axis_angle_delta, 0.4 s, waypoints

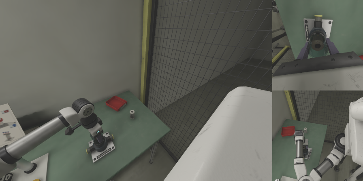R 577 -47 898, 0 0 -100, 98 19 0, 56. Base. Camera 239 -54 1393, 64 -50 -58, -62 -79 0

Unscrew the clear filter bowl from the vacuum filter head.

position: 0.1 -0.1 0.0; rotation: 0.00 0.00 1.00 51.4; gripper: 4.6
base: 0.0 0.0 0.0
